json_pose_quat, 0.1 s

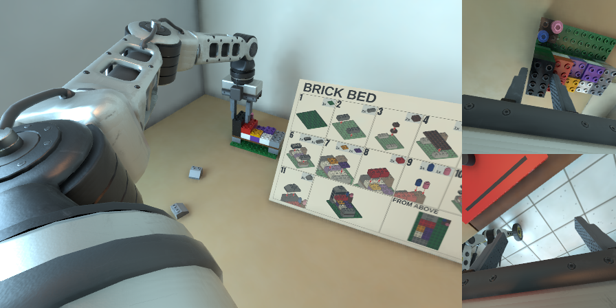R 378 -530 184, 0 0 -100, 0 -100 0, 110. L 482 564 89, 0 0 -100, 47 -88 0, 37. Base. Head 54 40. Camera 89 69 469, 44 62 -65, 81 -58 0
{"right": {"position": [0.378, -0.530, 0.184], "rotation": [0.000, 1.000, 0.000, 0.000], "gripper": 0.110}, "left": {"position": [0.482, 0.564, 0.089], "rotation": [0.001, -0.970, -0.242, 0.002], "gripper": 0.037}, "base": [0.000, 0.000, 0.000], "head": [0.951, 0.705]}

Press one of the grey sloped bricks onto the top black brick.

{"left": {"position": [0.480, 0.564, 0.103], "rotation": [0.001, -0.970, -0.242, 0.001]}}
